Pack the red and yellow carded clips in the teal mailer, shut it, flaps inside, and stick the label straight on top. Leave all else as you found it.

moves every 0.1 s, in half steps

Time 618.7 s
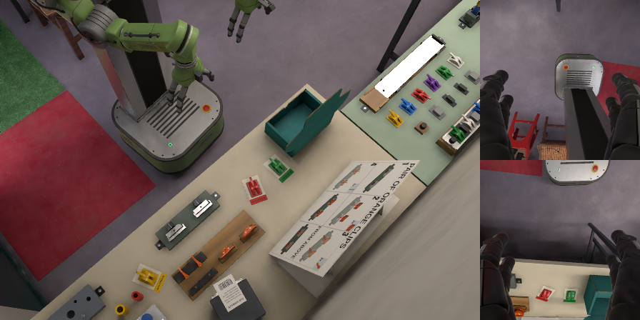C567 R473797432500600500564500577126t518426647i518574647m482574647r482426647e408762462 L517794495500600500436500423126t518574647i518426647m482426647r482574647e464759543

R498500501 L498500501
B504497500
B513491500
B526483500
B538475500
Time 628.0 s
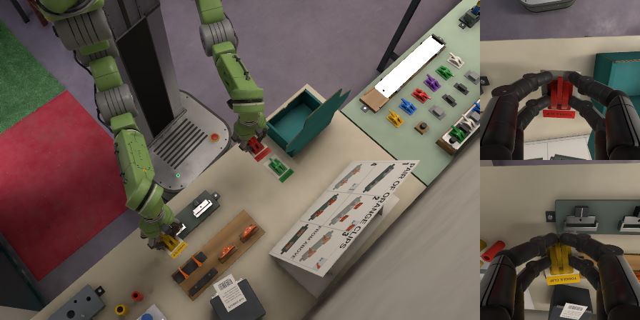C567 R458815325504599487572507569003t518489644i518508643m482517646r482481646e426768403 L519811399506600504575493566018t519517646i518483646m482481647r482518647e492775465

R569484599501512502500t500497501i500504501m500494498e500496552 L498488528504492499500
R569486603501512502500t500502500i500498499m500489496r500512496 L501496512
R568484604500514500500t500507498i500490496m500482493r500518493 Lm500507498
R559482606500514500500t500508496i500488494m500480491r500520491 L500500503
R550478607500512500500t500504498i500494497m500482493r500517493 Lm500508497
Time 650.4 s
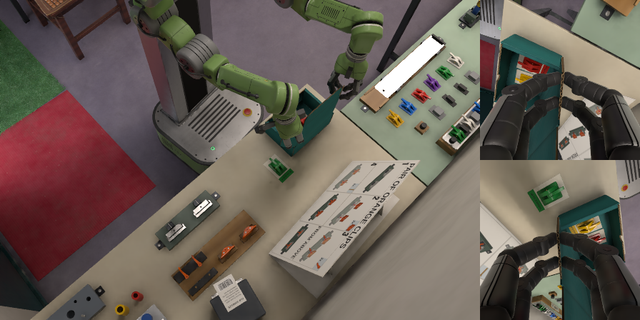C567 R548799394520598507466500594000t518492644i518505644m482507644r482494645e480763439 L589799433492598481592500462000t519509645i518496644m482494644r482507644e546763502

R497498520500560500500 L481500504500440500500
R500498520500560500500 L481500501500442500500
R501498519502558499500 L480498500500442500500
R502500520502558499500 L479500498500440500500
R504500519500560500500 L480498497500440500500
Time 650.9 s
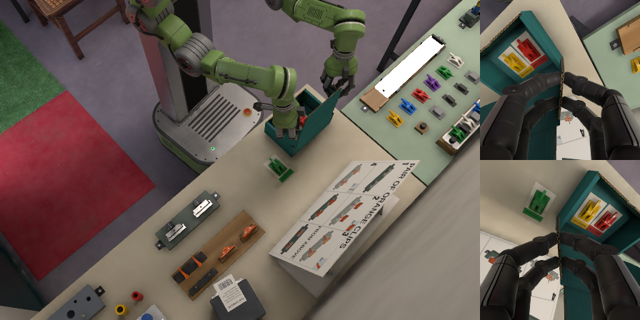C567 R548799399520598494525500597000t518492644i518505644m482506644r482493645e477768444 L584799433505598480598499521000t519509645i518496644m482494644r482507644e540768504

R506498518500558500500 L482498496498442501500
R507498517502554499500 L484498494498446501500
R507498517502550499500 L485500493500450500500
R506500515499546498500 L484500494499454498500
R498504518493536493500 L481504501491464494500
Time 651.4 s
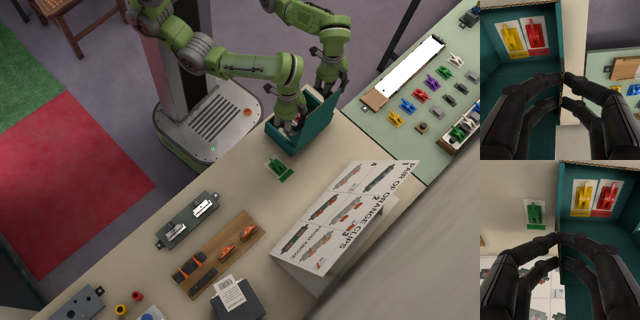C567 R549799403516598485567500574000t518492644i518505644m482506644r482493645e479771446 L580799431515598484577499564000t519509645i518496644m482494644r482507644e537771503

R489508523487524485500e461526531 L478508511483478487500
R480512527478510476500 L474514522476490478500
R472518530472502471500 L469518529472498471500
R471524531468498469500 L471524531468502469500i500521488r500477486
R474528529466496470500 L474528529468504469500
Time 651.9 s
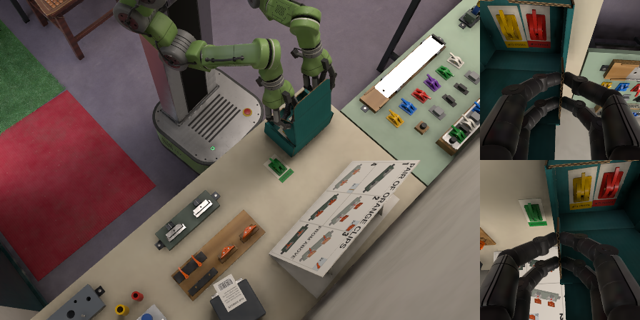C567 R545803408533587464575499567000t518492644i518505644m482506644r482493645e460781457 L574803436535587465570500572000t519509645i518496644m482494644r482507644e525784520

R476530525466496470500 L477532526469504468500
R478532524466496470500 L479534525469504468500
R478534521466496470500 L480536524468504466500
R480534520468496469500 L481536521469504468500
R484530516474496474500 L484530516474504474500
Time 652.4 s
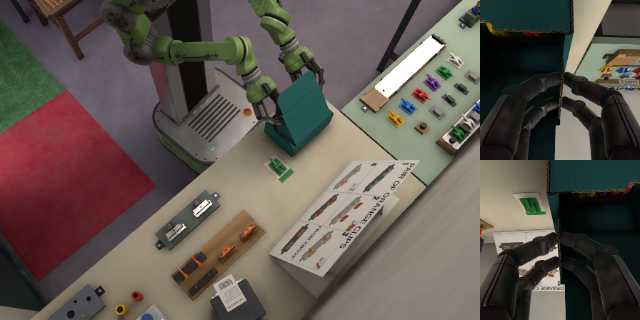C567 R540810413554561442573500569000t518492644i518505644m482507644r482494645e431785464 L570810441556561443572499570000t518509645i518495644m482494644r482507644e515790549

R491522511481498484500 L489524513483502483500
R496512505490498493500 L495514506490502490500
hold
L500504500
hold
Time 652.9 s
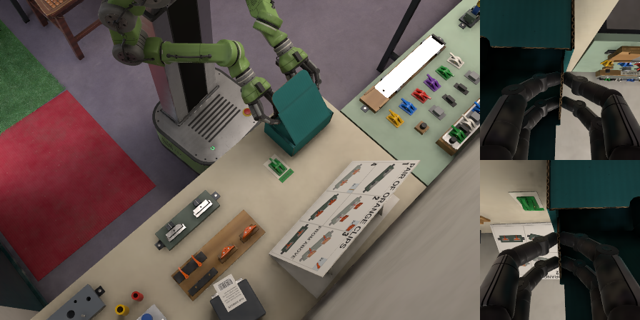C567 R539813415559552438572501570000t518492644i518505644m482506644r482493645e425785463 L568813443559551438572500569000t518508645i518495644m482494644r482507644e514789556

hold
hold
R502500499
hold
Ri500479488
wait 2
Rt500508497i500489495m500488494r500513494
Rt500499500i500499500m500499500r500501500
Ri500501500m500501500r500499500
Rt500499500i500501500m500501500r500499500
Rt500499499i500502499m500502499r500499499
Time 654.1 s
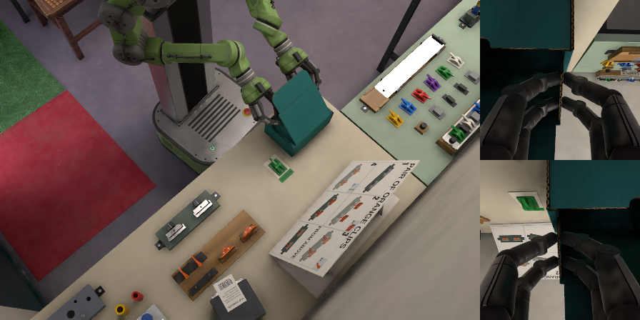C567 R539813415559552438572501570002t518490645i518508645m482509645r482491645e426785463 L568813443559551438572500569000t518508644i518495644m482494644r482507644e514789556

Rt500498500i500502500m500502500r500498500
Rt500498500i500502500m500502500r500498500
Rt500499500r500499500
Rt500498501i500505501m500504501r500497501
R498498501t500497501i500505501m500504501r500496501
R490490510i500505501m500504501r500496501
R476478525t500498501i500503501m500503501r500497501
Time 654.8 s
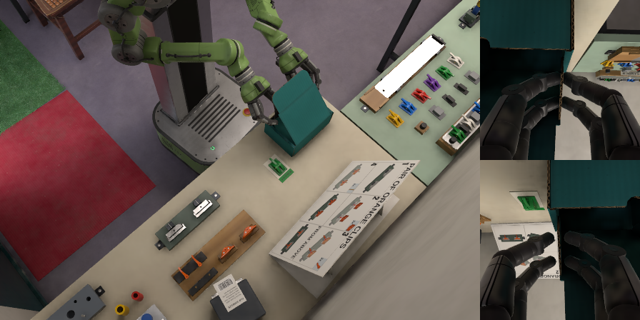C567 R537812416559552438572501570013t518485646i518514646m482514646r482486646e425784463 L568813443559551438572500569000t518508644i518495644m482494644r482507644e514789556

R464468539498498501500t500503501i500497501m500497501r500504501 Lm500522487r500476485
R456460549496492508500m500497501
R462460550488482518500t500504500i500495500m500496500r500505500
R475464540482470530500t500505500i500495500m500495500r500506500
R487470534477460536500t500505500i500495500m500495500r500506500
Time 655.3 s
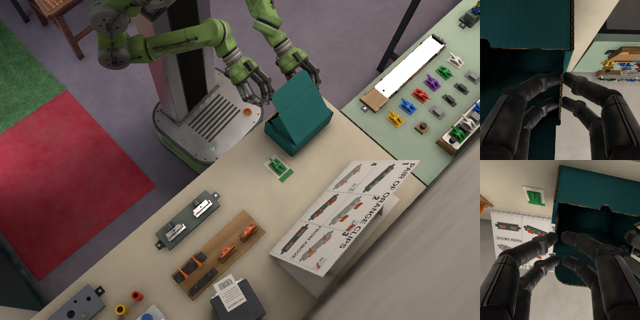C567 R529802427561556443558518580002t518491647i518509647m482510647r482492647e415778455 L568813443559551438572500569000t518508644i518495644m482494644r482507644e514789556

R493472532475456538500t500505500i500495500m500495500r500505500e496492495
R498472528475454538500t500501500i500499500m500499500r500502499e506506501 Le500496500
R503470525475454538500t500509495i500486493m500486493r500515492e513510508
R510468520474452536500t500521488i500469481m500470481r500531480
R514468517475450533500t501525485i500465476m500465476r500535475
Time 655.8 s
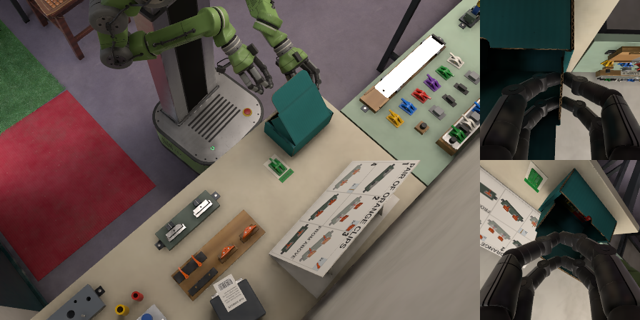C567 R529795434562565456509550586000t518495646i518505646m482506646r482496646e417778455 L568813443559551438572500569000t519508644i518495644m482494644r482507644e514789556

R519470513475450530500t501517490i500475485m500474485r500526484
R524470510474450529500t500510495i500485492m500484492r500516492e546510523
R528472505475450528500t500502498i500495497m500495497r500506497e554514523
R532474499474448526500t500500499i500498499m500498499r500502499
R528480497478454521500t500500499i500498499r500502498
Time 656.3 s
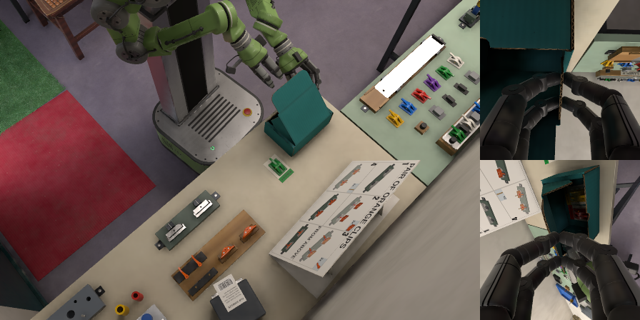C567 R536788436562572469459563565000t518493646i518506646m482508646r482495646e429780461 L568813443559551438572500569000t519508644i518495644m482494644r482507644e514788556

R520488498484466516500
R513492498490478510500
hold
hold
hold
hold
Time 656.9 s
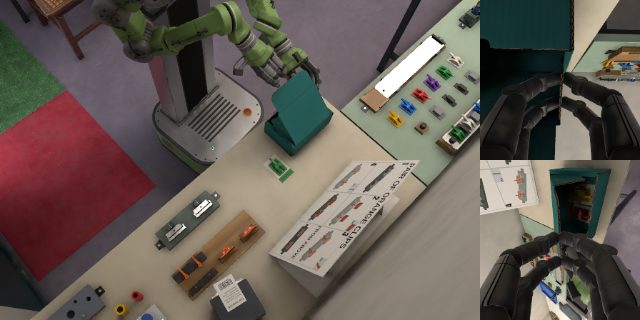C567 R539787436562574473447564555000t518493646i518506646m482508646r482494646e435779462 L568813443559551438572500569000t519508644i518495644m482494644r482507644e514788556

R502504499 Lt500482490i500526484m500527483r500471481
R503510498 Li500525485m500526484r500472483
R504512495 Lt500494497i500509496m500510496r500490495
R507512493i500497499 Lt500501500i500499500m500499500r500501500
R506510495 Lt500502500i500499500m500499500r500501500
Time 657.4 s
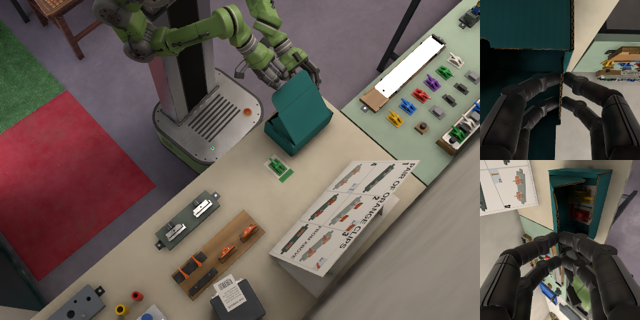C567 R540789435562574473447564556000t518493646i518506646m482508646r482494646e435780463 L568813443559551438573500569000t518510645i518494645m482493645r482509645e514788556

R503506498 Lt500502500i500498500m500498500r500501500
R502502499 L498498501t500502500i500498500m500498500r500502500
Rt500504499i500494498m500493497r500508497 L495494506t500502500i500498500m500498500r500502500
Rt500505499m500492497 L484486519t500501500
Rr500508497 L479478532500498500500t500501501i500495501m500496501r500503501
